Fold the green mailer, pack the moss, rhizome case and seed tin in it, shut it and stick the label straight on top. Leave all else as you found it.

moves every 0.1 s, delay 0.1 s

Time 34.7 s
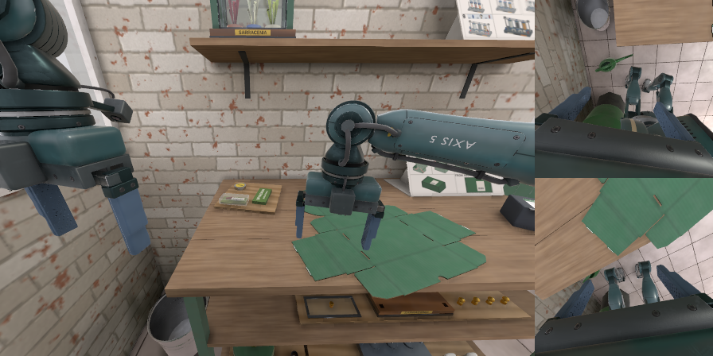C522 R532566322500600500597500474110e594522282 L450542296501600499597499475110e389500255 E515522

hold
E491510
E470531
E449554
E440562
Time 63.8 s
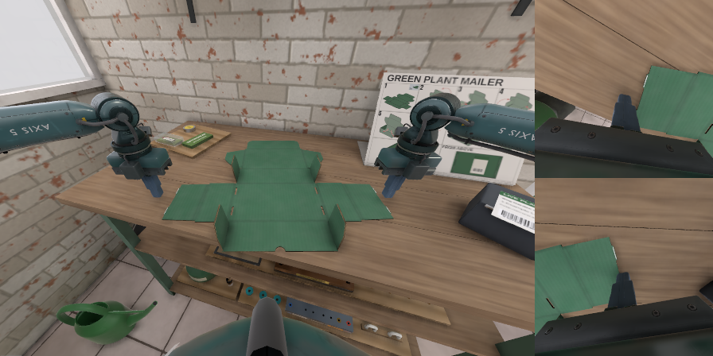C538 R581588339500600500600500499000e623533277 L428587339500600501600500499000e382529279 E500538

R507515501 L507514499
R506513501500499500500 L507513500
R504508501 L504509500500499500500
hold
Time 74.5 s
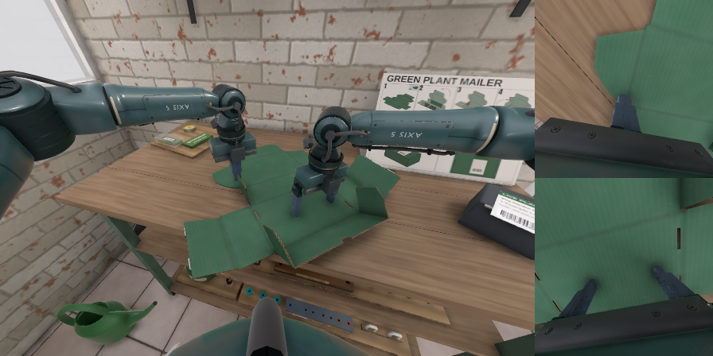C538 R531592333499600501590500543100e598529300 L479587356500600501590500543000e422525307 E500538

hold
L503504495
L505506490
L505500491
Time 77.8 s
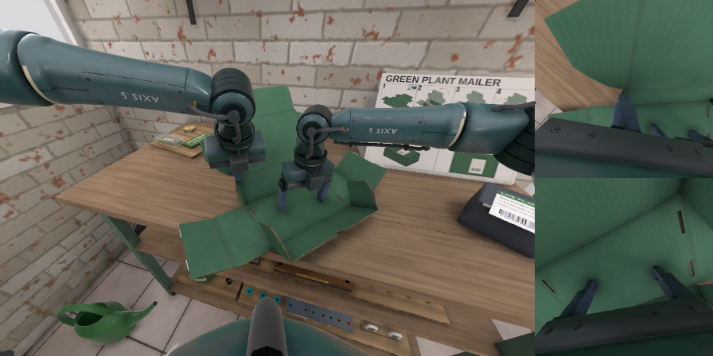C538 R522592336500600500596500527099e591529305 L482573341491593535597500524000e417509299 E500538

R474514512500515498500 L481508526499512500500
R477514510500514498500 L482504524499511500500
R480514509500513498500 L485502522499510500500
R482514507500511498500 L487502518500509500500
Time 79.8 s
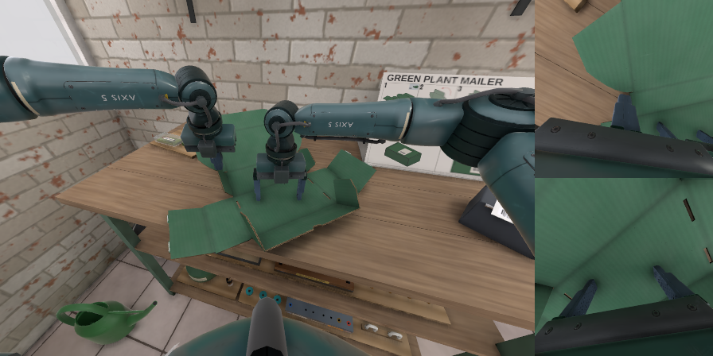C538 R508591341500600500600500501100e576529309 L466575353497597526600502504000e406516297 E500538

R501488499 L493500463488493499500
R501488499 L503503452491495498500e486497489
R500492500 L508503446493496497500e486495487
R500497500 L508503445493495496500e487497488
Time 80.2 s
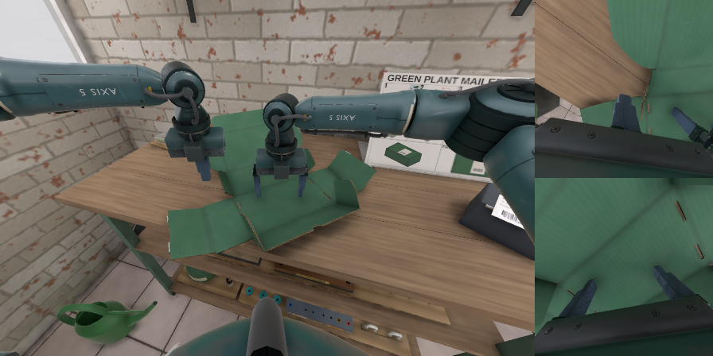C538 R509588340501600500600499500100e576526309 L463575338496600508599503513000e402516293 E500538

L509504445492495496500e488498489
L509505445492495496500
L509506445493496496500
L508508446493496496500
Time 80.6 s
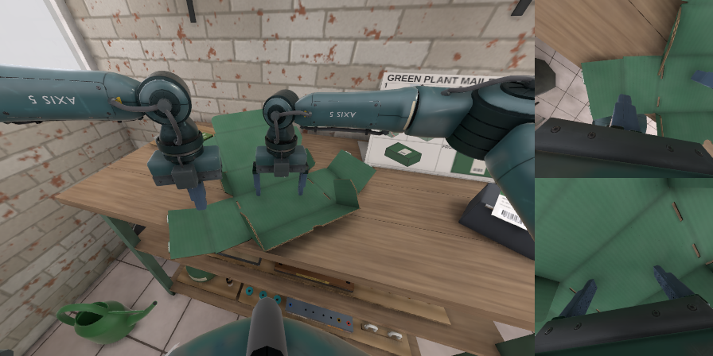C538 R509587340502600500600498500100e576525309 L466576315501600497598499520000e396515288 E500538

L504517449492496497500e490505494
L500526456491496497500e490510496
L497531474494497497500e492514499
L495531493
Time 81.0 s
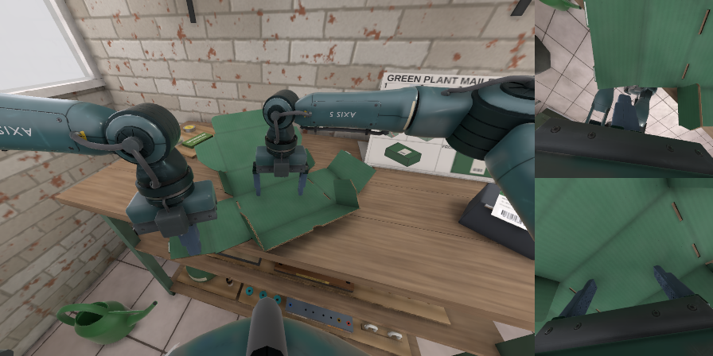C538 R509587341502600500600498500100e575526309 L468583293506599487597498526000e392517286 E500538

L491520509499501500500
L486507519500502500500
L483500522500504500500
L481500521500505500500
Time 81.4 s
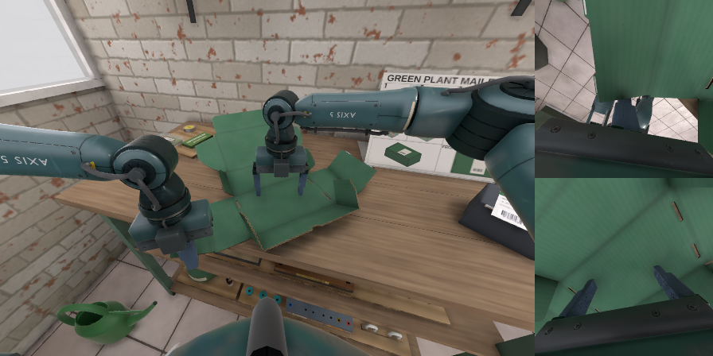C538 R509587340502600500600498500100e575526309 L464591295507599485597497526000e388523285 E500538

L482500522500505501500
L482500522500505501500
L483500522500505500500
L484501523500505500500e498501498
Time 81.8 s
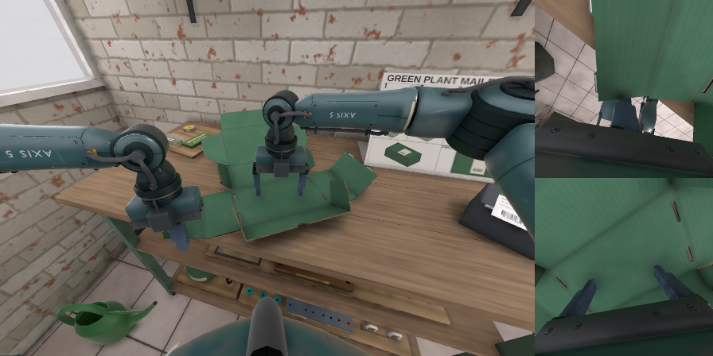C538 R509587340502600500600498500100e576526309 L457591303506599484598497519000e385526283 E500538

L485500524501505501500
L486500524501506501500
L486500524500506500500
L487500525500505500500
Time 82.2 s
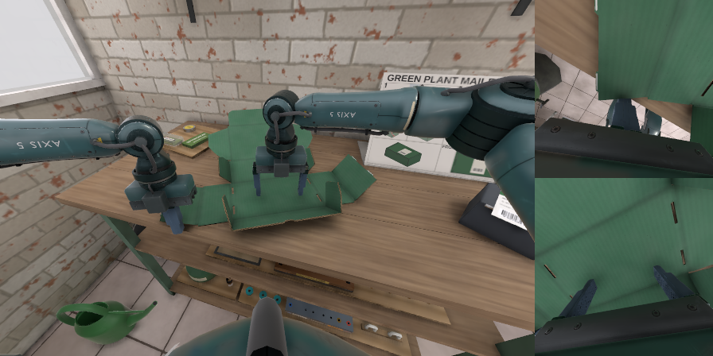C538 R509587340502600500600498500100e575526309 L450591314505599484599497511000e385526282 E500538

L488500525500505500500
L489500523500505501500
L493500515
hold
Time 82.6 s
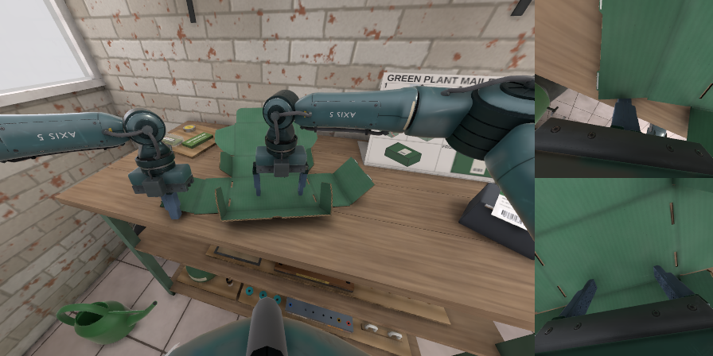C538 R509587340502600500600498500100e576526309 L445591325504598483600497503000e386528285 E500538

hold
hold
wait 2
L500499499
hold
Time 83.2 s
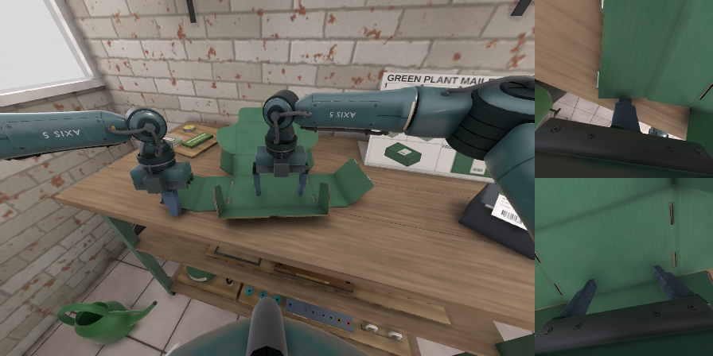C538 R509587340502600500600498500100e576526309 L444591326503599483600497502000e387528285 E500538

L500499499
hold
hold
R504508514500498500500 L503481499509500501500
R507515526500496500500 L506465501517499502500e493482484
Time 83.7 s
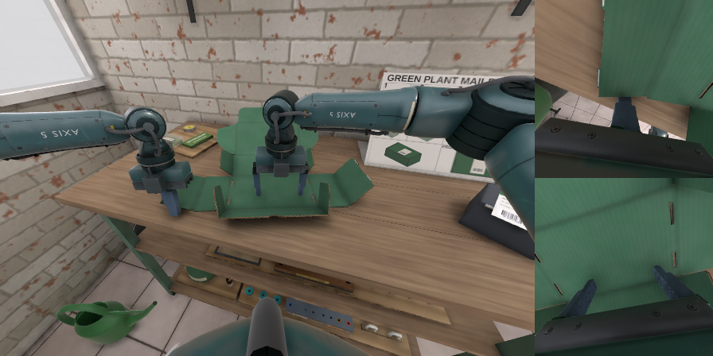C538 R509587340502600500600498500100e576526309 L444591326503599483600497502000e387528285 E500538

R505516520 L511467517516498495500e496486489
R501514507 L514481536509498486500
R499514501 L516491549505499481500
R500517500 L517495553504500481500
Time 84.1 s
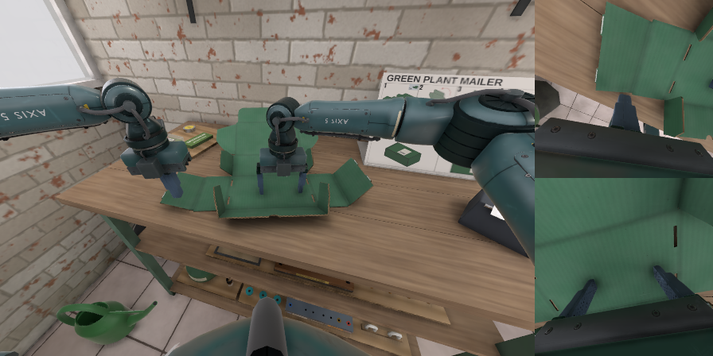C538 R510592348501600500600499503099e574530310 L448579333511599503599489504000e385523282 E500538

R501518500 L519498554503500481500
L521501553503500480500e516514521
L524506552502500479500
L527507547501500480500
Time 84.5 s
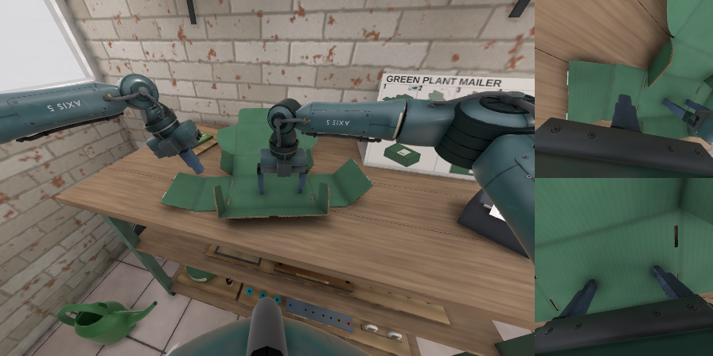C538 R510592348500600501600500503099e575530311 L456577355538592508592461503000e391529291 E500538

L528504529500500485500
L527498510501500492500
L526497501501500498500
L526500502500500503500
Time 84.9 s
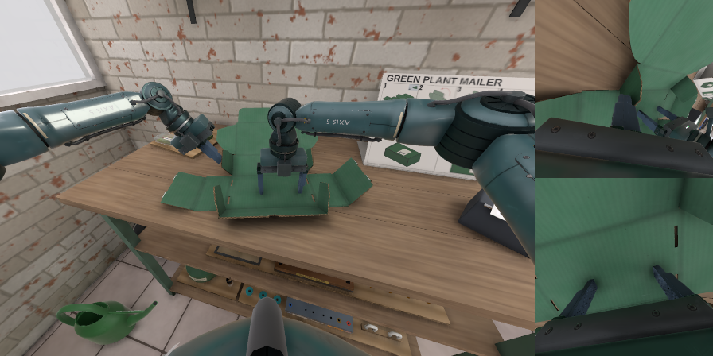C538 R510592348500600501600500503099e575530311 L467577367557582509582443502000e398535298 E500538

L525504505499500507500
L523508506499500510500
L519511508500500511500e528488513
L515513509500500512500
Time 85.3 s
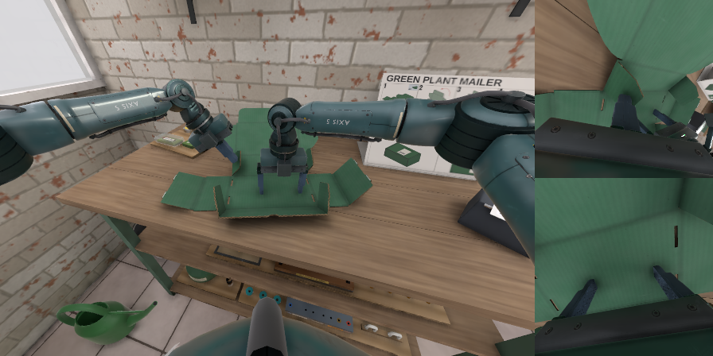C538 R510592348500600501600500503099e575530311 L478578368550586509587450502000e406532303 E500538

L511514509500499511500
L508513508499499509500
L504509506499500505500
L500502502500500503500
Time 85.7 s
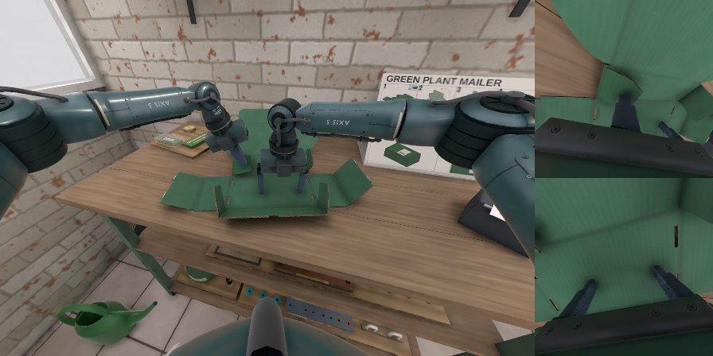C538 R510592348500600501600500503099e575530311 L483583371535593509593464503000e417530307 E500538

L492487495500500507500
L485472490499500513500
L481466495499500516500
L480468503499500517500
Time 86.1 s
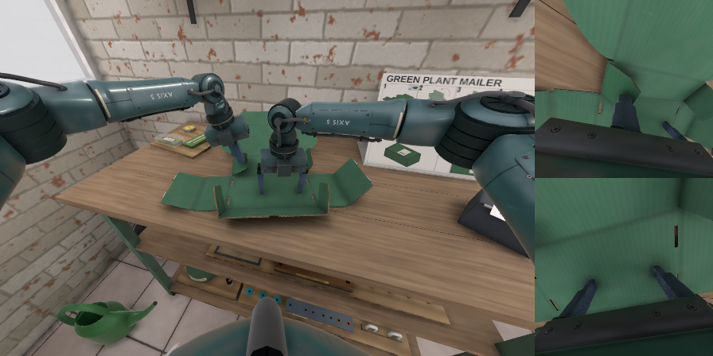C538 R510592348500600501600500503099e575530311 L480578369525597509597475503000e419524306 E500538

L482474511500500516500
L485481519503500514500
L490494530508499509500
L496507537512500503500
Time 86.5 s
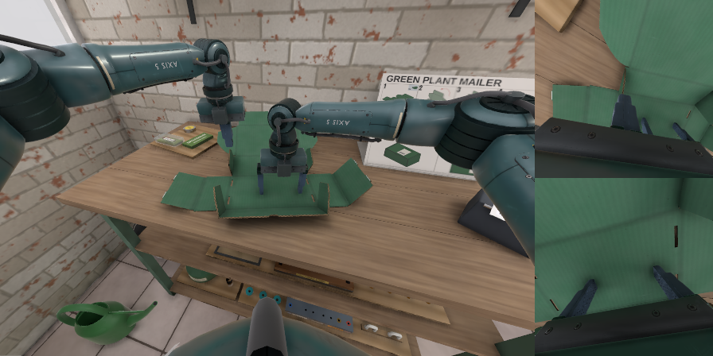C538 R510592348500600501600500503099e575530311 L473566372502599510600498503000e427517306 E500538

L499521531
L500527521501500500500
L501524512497500500500
L501515507
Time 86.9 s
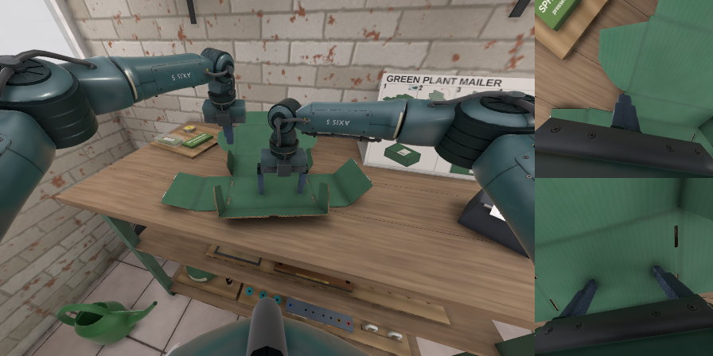C538 R510592348500600501600500503099e575530311 L472572384499598520600500503000e433522309 E500538

L501508504
hold
L500503502
hold
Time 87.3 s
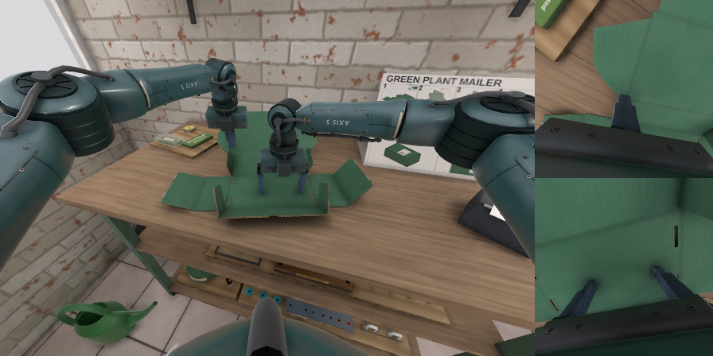C538 R510592348500600501600500503099e575530311 L472575385499598518600500503000e435525310 E500538

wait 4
L500503503
L500503504
L500503503499500500500
hold
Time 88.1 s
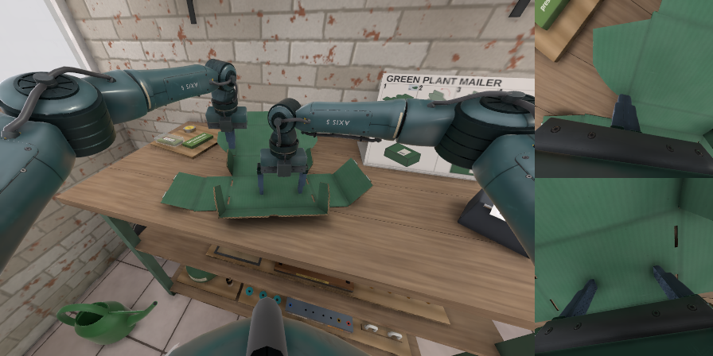C538 R510592348500600501600500503099e575530311 L472576386499598519600500503000e436525310 E500538

hold
L500509500502500500500
L500515497503500500500
L499509493502500500500e486492496
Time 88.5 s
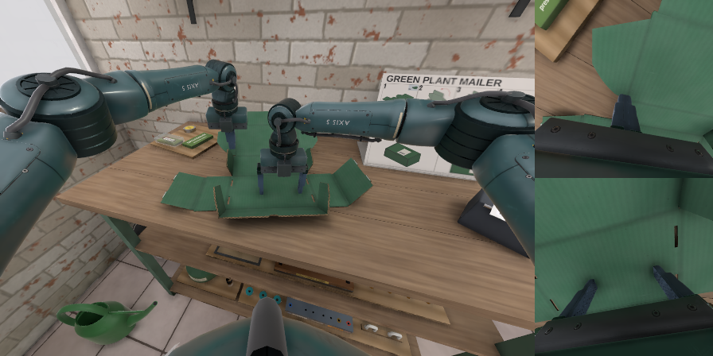C538 R510592348500600501600500503099e575530311 L472577385499598519600500503000e435525310 E500538

L500498491e489488494
L500492489e488489494
L500493487
L501496485
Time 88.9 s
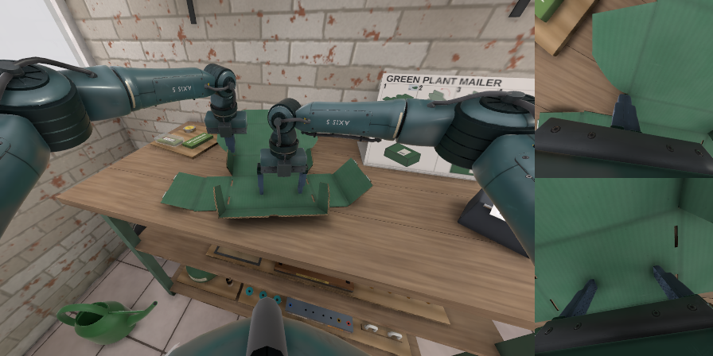C538 R510592348500600501600500503099e575530311 L472577381499598522600500503000e429521308 E500538

L501497484500500500500
L501499484500500500500
L501501484501500500500
L501504483503500500500
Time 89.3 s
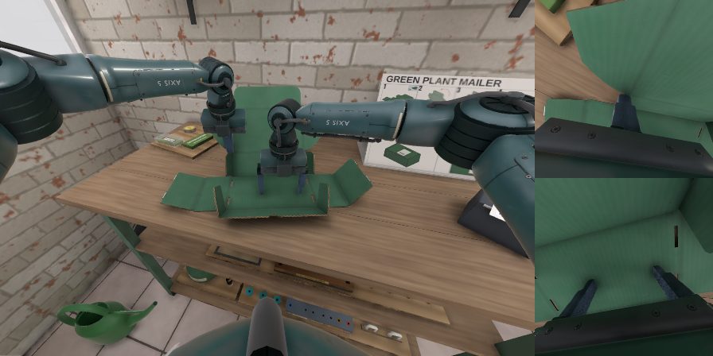C538 R510592348500600501600500503099e575530311 L472573374499597523600500503000e423517305 E500538

L501506483504500500500
L501508483504501500500
L501510485504501500500
L500512487503500500500
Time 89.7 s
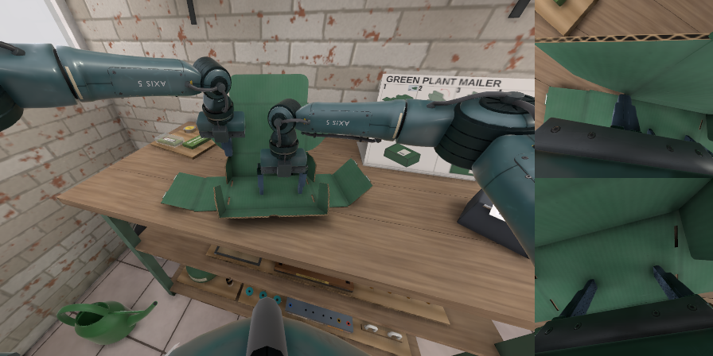C538 R510592348500600501600500503099e575530311 L473572367499595531600500503000e417514302 E500538

L500514489502500501500e494496495
L500514493
L499513496499500500500
L499514496
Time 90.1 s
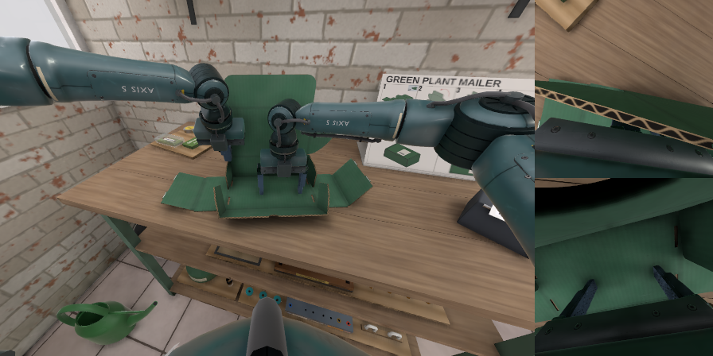C538 R510592348500600501600500503099e575530311 L473573362499593537600500503000e414511299 E500538

hold
hold
hold
R509497501499502502491
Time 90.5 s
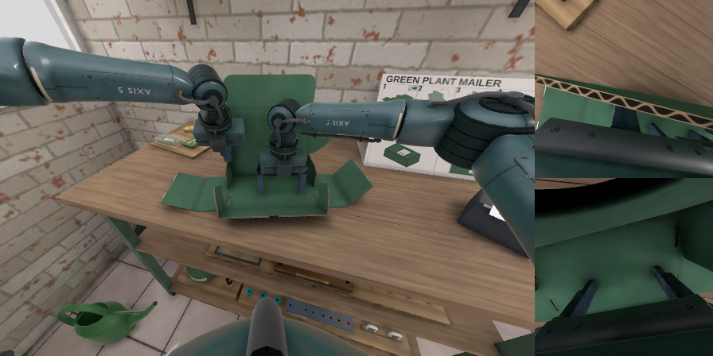C538 R510592348500600501600500503099e575530311 L473573362499593538600499503000e413511298 E500538

R517477501498505505485
R520461499499513508500
R517458494499520506500
R514464491498528503500e519479486
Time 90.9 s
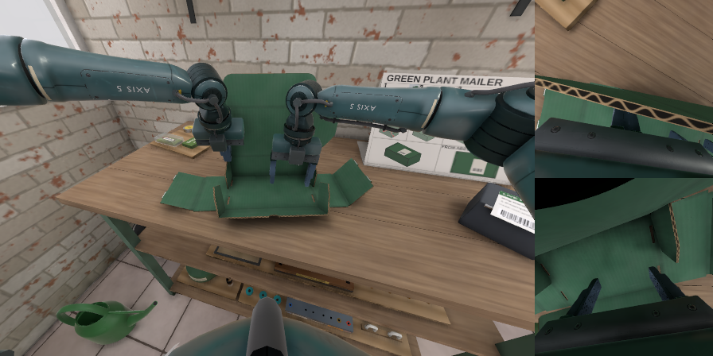C538 R517581347492600500599508490084e582527307 L473573361499593537600499503000e413511298 E500538

R511470489497533500500
R510474486497535498500
R511478485497535498500
R512484485500535499500
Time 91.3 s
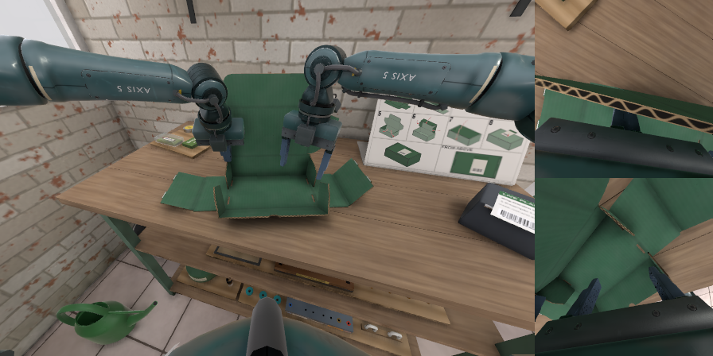C538 R521569343491600500587508451084e589519302 L473573361499593537600499503000e413511298 E500538

R513491485503534500500
R514496484506534501500e520486480
R515500483507534501500
R516503483507535501500
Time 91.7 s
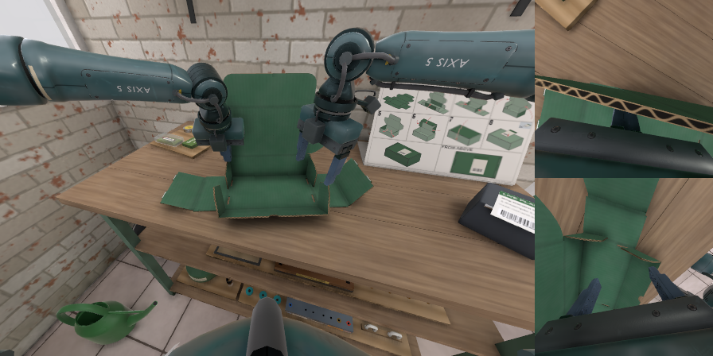C538 R527564336493599509552511415084e596513295 L473573361499593537600499503000e413511298 E500538

R516507484507533501500
R513519487508525502500
R509530491507516501500
R505523495504508500500
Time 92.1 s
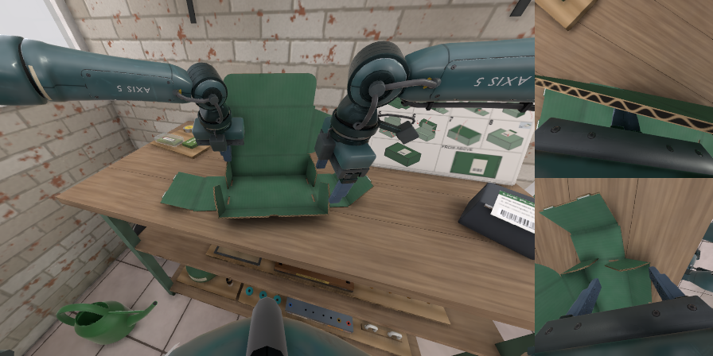C538 R534569328498597524507524403084e604510288 L473573361499593537600499503000e413511298 E500538

R502509499
hold
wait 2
R499501501
R499501502
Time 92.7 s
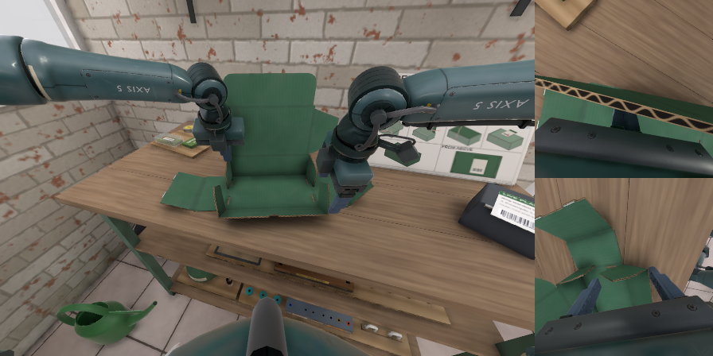C538 R535573327499597526503526404084e605512287 L473573361499593537600499503000e413511298 E500538

R499502503
hold
hold
hold
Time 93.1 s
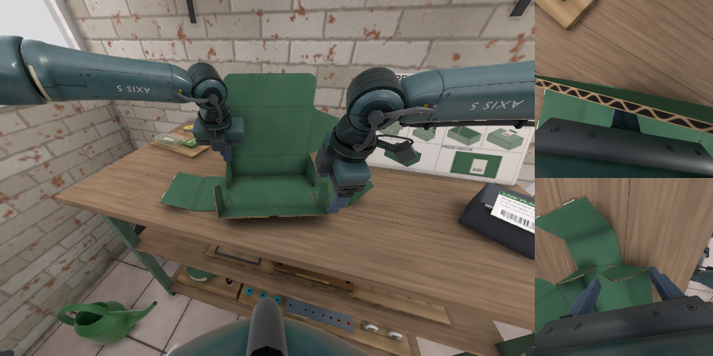C538 R534574328499597526503526404084e605512288 L473573361499593537600499503000e413511298 E500538

R500502509499500500500e497498502
R499503518497500500497
R499499522494500500500
R499496523492500500500
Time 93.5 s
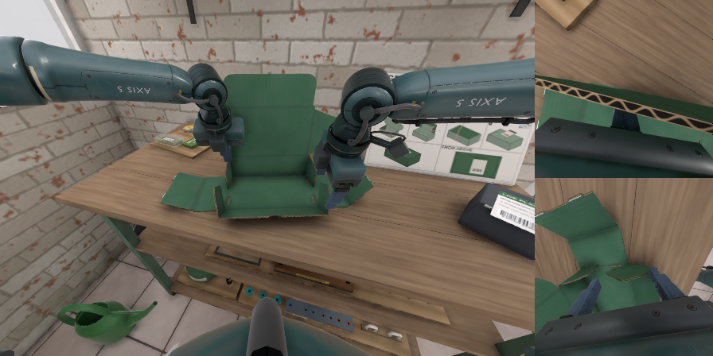C538 R534574332499597523503523403081e603512289 L473573361499593537600499503000e413511298 E500538

R499496526492500500500
R499499527492500500497
R499504527492500500500
R499507526492500500500
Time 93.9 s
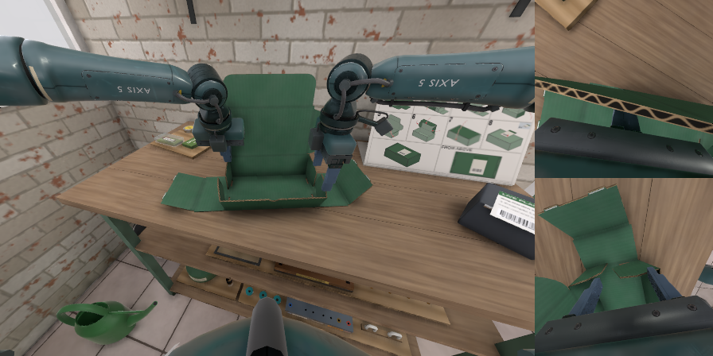C538 R534572342499600509503509400079e597514295 L473573361499593537600499503000e413511298 E500538

R499507517
hold
hold
R500507509499500499497
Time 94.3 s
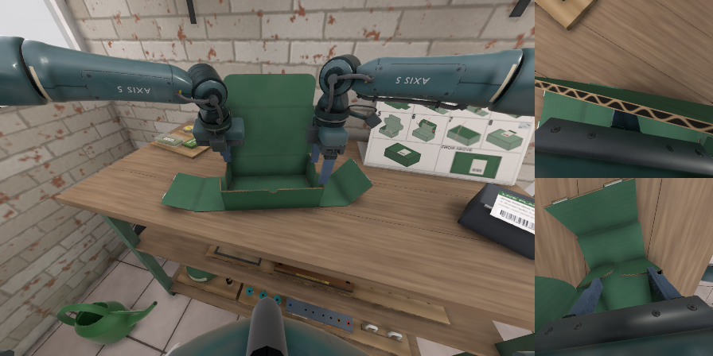C538 R534573347499600503504503400079e593516299 L473573361499593537600499503000e413511298 E500538

R500509514497499499500 L499511498
R500509511 L494500492493499500500
L489489484489499500500
R500506501501500500500 L488490477486499500500
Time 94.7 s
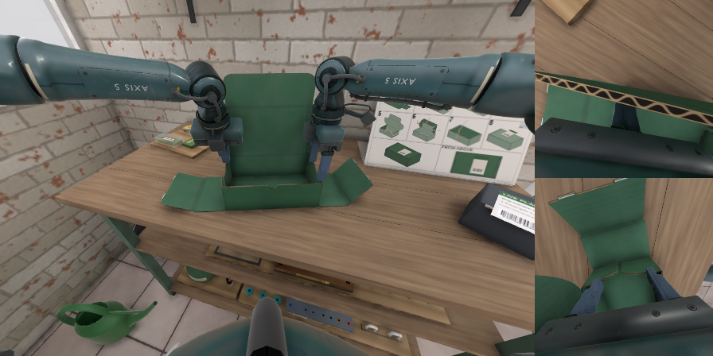C538 R533574350500600499504499400076e590517301 L471572358499595531600500504000e412511297 E500538

L490503471483500500500
L491514469481500500500
L494517471482500499500
L505518482488500499500e503506505
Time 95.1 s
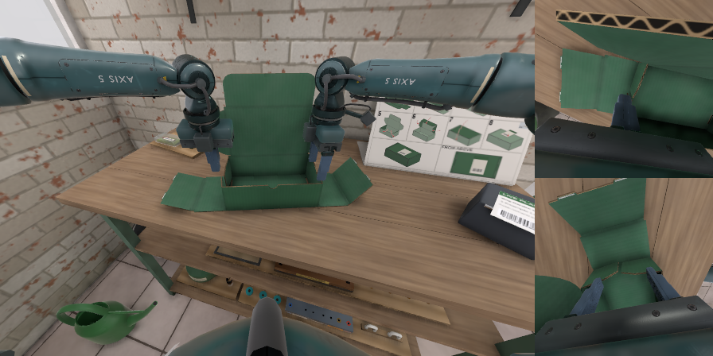C538 R534574350500600499505499400076e590517301 L467573346499600508600500504000e409512296 E500538

L514519493
L511511499
R501506501500500500497 L497503500
R501507501 L477497502500500498500
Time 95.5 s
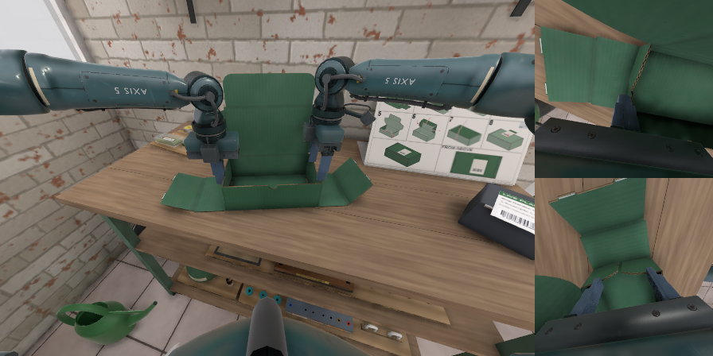C538 R533574350500600499505499400075e590517301 L470579343500600501600500504000e411514298 E500538

R501509501501500500497 L459497504500500496500
R501510501 L451498505500500493500
R501511501500500500497 L450499506500500492500e463512476
R501512501 L450499507500500493500e468511476
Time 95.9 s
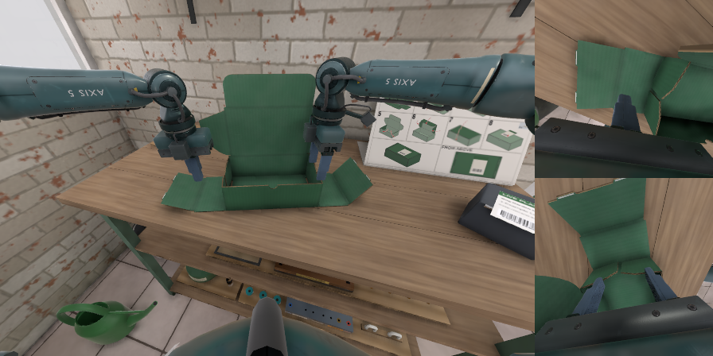C538 R534574350499600499505499400069e590518301 L454578344508600501600492504000e399517292 E500538

R501514502 L451500507500500493500
L454504506500500492500
L460511506500500492500
L475523503499500494500
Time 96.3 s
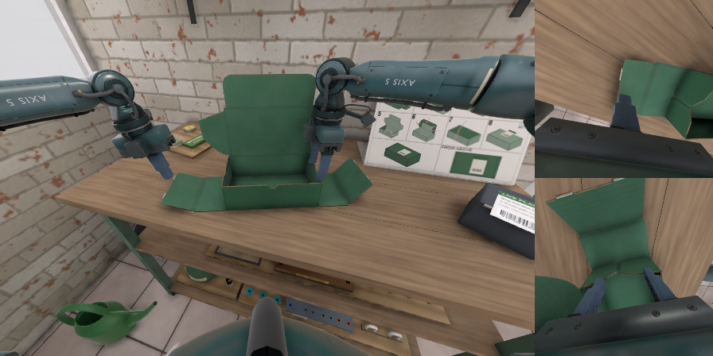C538 R534574350499600499505499400068e590518301 L433578347520598502598480504000e386523282 E500538

L492532500499500496500
L499528499500500498500
L500517500500500499500
L501508501500500499500
